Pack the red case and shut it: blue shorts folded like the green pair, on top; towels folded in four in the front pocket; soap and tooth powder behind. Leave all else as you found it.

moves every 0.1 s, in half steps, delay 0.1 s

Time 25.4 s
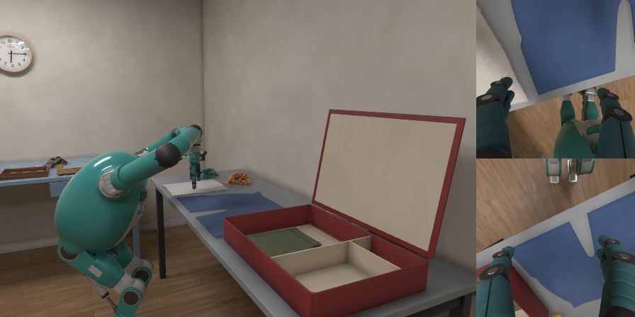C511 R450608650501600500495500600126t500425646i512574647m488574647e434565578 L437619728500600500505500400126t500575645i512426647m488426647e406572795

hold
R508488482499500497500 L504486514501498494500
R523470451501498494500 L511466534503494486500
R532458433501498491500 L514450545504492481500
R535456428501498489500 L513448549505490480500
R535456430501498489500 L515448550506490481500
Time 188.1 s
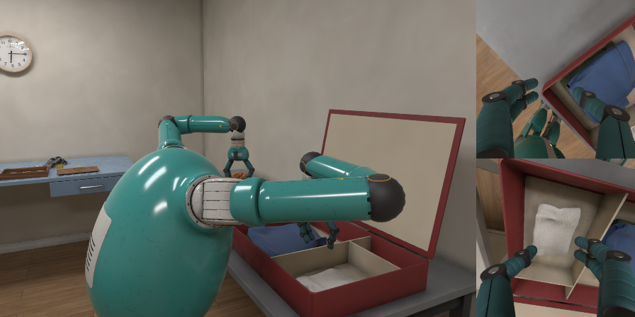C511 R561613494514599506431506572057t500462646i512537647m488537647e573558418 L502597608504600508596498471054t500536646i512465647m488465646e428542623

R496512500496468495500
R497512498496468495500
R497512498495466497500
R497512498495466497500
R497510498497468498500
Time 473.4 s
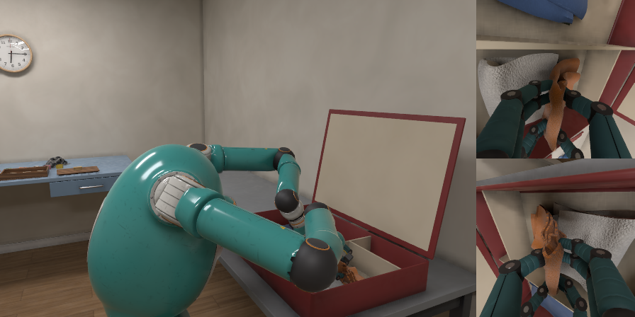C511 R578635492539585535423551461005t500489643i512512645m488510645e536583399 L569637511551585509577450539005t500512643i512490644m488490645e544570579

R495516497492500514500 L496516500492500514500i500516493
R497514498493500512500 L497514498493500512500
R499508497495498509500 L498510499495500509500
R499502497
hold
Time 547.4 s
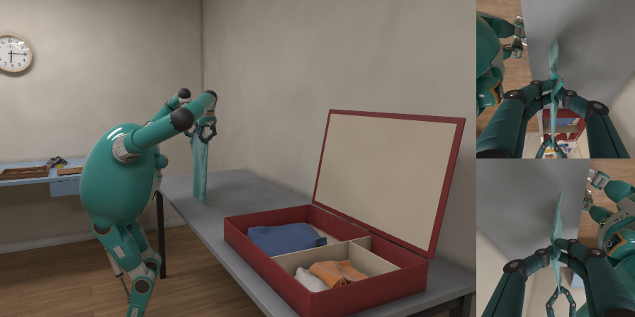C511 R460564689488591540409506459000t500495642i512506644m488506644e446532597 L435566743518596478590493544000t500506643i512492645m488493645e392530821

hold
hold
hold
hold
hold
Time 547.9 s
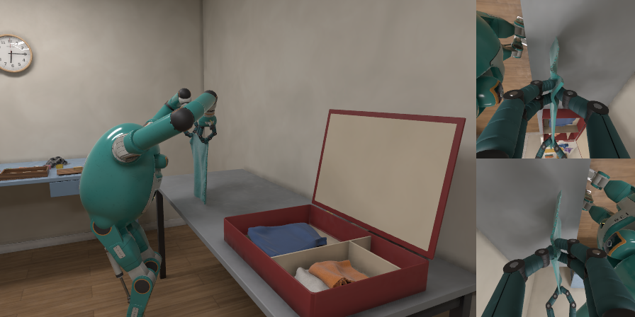C511 R460564689488591540409506459000t500495642i512506644m488506644e446532597 L435566743518596478590493544000t500506643i512492645m488493645e392530821

hold
hold
hold
hold
hold
R521504491501500498500 L519506495
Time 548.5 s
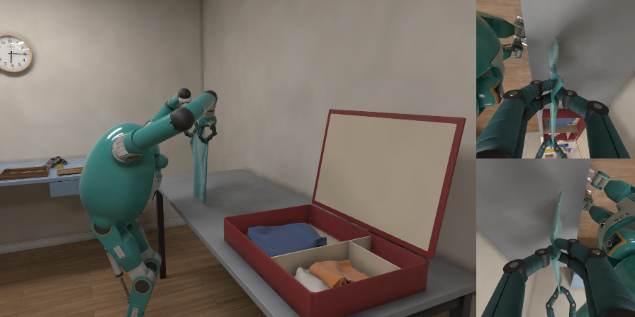C511 R460564689488591540409506459000t500495642i512506644m488506644e446532597 L435566743518596478590493544000t500506643i512492645m488493645e392530821

R541508484 L540508486
R550510480499500497500 L549510482501502498500
R548510484499500497500 L550510485
R547510499 L547512502501500498500
R548514513500502496500e514504524 L546514517501498498500
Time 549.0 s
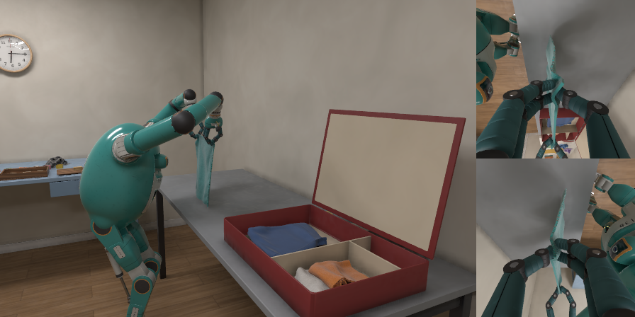C511 R470566686489591541409508459000t500495642i512506644m488506644e448536598 L445568740519596479590492543000t500506643i512492645m488493645e401528817

R550516522e513502526 L546514524
R550514522 L548514525500500496500
R548516521499500497500 L548518525
R548514521500500496500 L548516525
R548516521 L548516525501500498500
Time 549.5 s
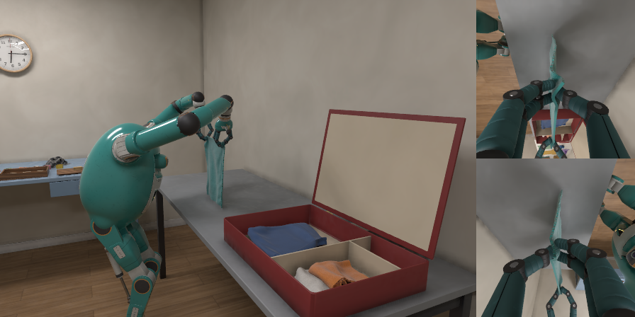C511 R483570692491591541409510459000t500495642i512506644m488506644e452538606 L458571745521596480589490544000t500506643i512492645m488493645e403530817

R548516521502502497500 L546516524502500497500
R543516518 L541518521e504504500
R536518514e508504526 L535520520499500497500e502504501
R532518512499500497500 L533520519
R533516514 L531520518501500498500
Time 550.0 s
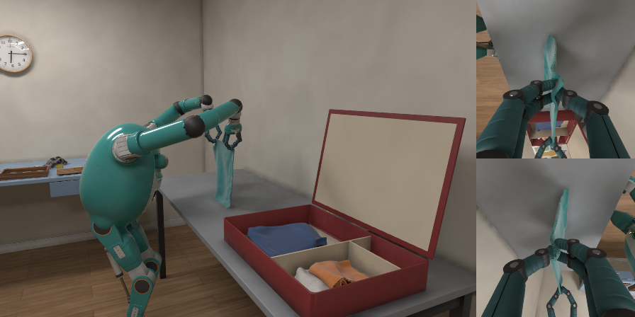C511 R493575697493590542409511460000t500495642i512506644m488506644e456540614 L469576750522595480589488544000t500506643i512492645m488493645e406532816

R534522513499502497500 L531522518501500498500
R531520511 L531520518
R519512506 L519512511
L506506506501500498500
hold
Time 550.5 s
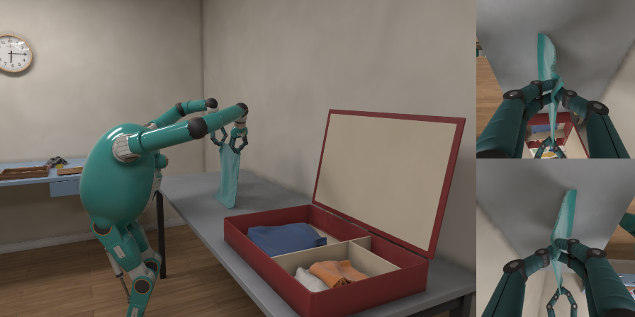C511 R500579701494590543409513461000t500495642i512506644m488506644e458543619 L475580753523595481589487544000t500506643i512492645m488493645e408533816

hold
hold
hold
hold
L501500503
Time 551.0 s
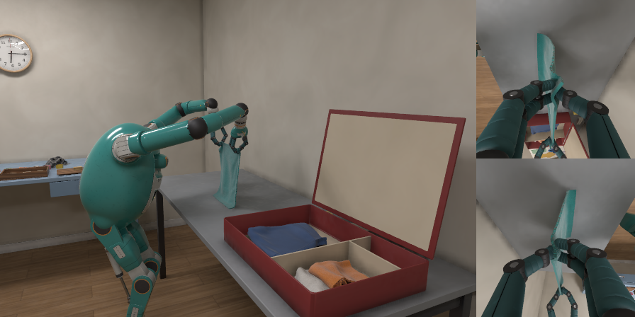C511 R500579701494590543409513461000t500495642i512506644m488506644e458543619 L475580753524595482589487544000t500506643i512492645m488493645e408533816

hold
hold
R518516505502500497500 L517520510499500497500
R535534515501500494500 L536536518501500494500
R544544520501502494500 L544546523504500493500
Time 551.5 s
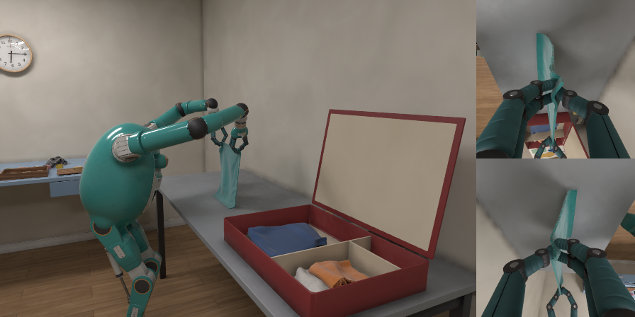C511 R502581702496590544409515461000t500495642i512506644m488506644e458545621 L478582754525595482589485544000t500506643i512492645m488493645e409534816

R542544519501502494500 L543544522504498493500
R537544516502502492500 L537546519501498494500
R533546514504502493500e506520517 L533548519501500494500
R531546513504502493500 L533550519502500492500
R531546513501502494500 L533548519504500493500
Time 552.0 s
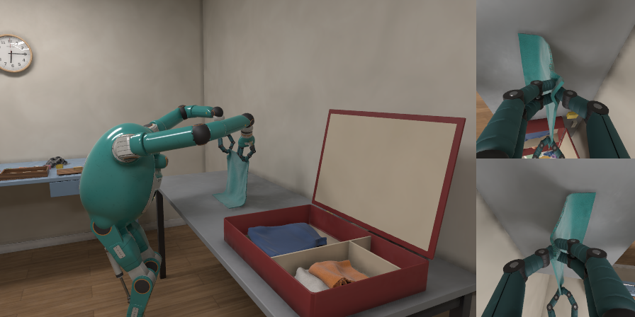C511 R513593707501589546409520463000t500495642i512506644m488506644e460552627 L488594759530594484587480544000t500506643i512492645m488493645e413539816

R531548513501500494500 L531550518504498493500e510512499
R531546513502500492500 L531550518502498492500e510512499
R528546511504502493500 L528548516502500492500e510512499
R526544510504502493500 L525548517504500493500
R525548509504502493500 L523550516504498493500
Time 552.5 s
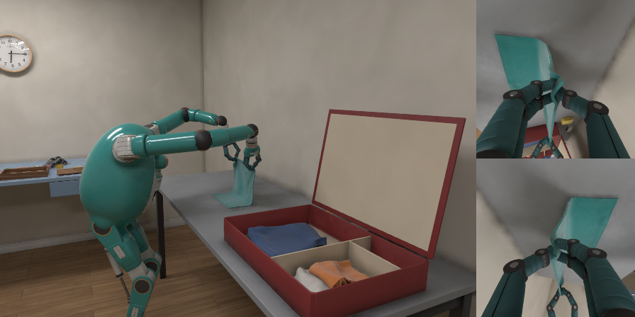C511 R521605710506588548411526464000t500495642i512506644m488506644e462560632 L496606763536592487586473544000t500506643i512492645m488493645e416542815

R524548511502502492500 L523552516502498492500
R525544509502502492500 L523550516502500492500
R522544510504502493500 L523548516504500493500
R521542507504502493500 L520544514504498493500
R518538505504502493500 L516540512504498493500
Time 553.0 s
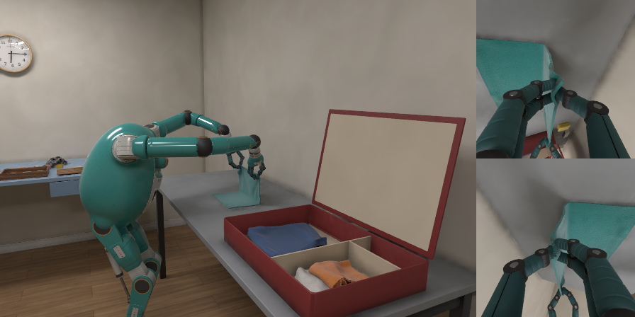C511 R527618713512585551412533466000t500495642i512506644m488506644e462568637 L503618766541591490583467544000t500506643i512492645m488493645e420547814

R515534506502502492500 L514540512502500492500
R513532505501502494500 L514536512502500492500
R510520503502502497500 L508524509
hold
R501500498 L498504503
